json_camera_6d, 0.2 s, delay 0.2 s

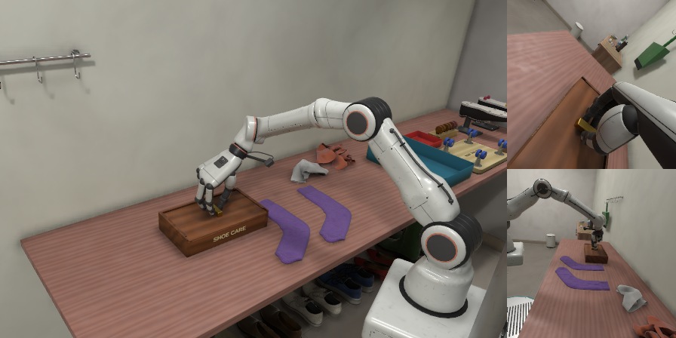R -132 127 1477, -17 83 53, -77 22 -60, 17, tips 22 41 177, 35 80 179, 8 79 178, -14 61 79, -31 59 72. Camera 871, 7 -89 -45
{"arm": {"position": [-0.132, 0.127, 1.477], "rotation": [0.610, 0.514, -0.603, -0.773, 0.218, -0.596], "gripper": 0.017, "thumb": [0.022, 0.041, 0.177], "index": [0.035, 0.080, 0.179], "middle": [0.008, 0.079, 0.178], "ring": [-0.014, 0.061, 0.079], "little": [-0.031, 0.059, 0.072]}}

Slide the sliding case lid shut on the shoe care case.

{"arm": {"position": [-0.132, 0.126, 1.477], "rotation": [0.610, 0.516, -0.602, -0.773, 0.219, -0.595], "gripper": 0.029, "thumb": [0.022, 0.038, 0.177], "index": [0.035, 0.089, 0.179], "middle": [0.008, 0.089, 0.178], "ring": [-0.014, 0.057, 0.083], "little": [-0.031, 0.058, 0.074]}}
